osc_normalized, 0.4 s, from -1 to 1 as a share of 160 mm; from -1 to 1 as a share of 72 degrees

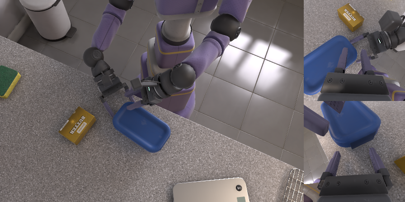R 320 -249 25, 83 37 -42, 41 -91 0, 68. L 333 -221 108, 3 -79 -62, -100 -4 0, 30. Camera 612 -234 839, -34 9 -93, 16 99 4

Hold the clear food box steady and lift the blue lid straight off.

[0.136, 0.060, -0.027, 0.000, 0.000, 0.000, -1.00, -0.005, 0.005, -0.138, 0.000, 0.000, 0.000, 0.12]
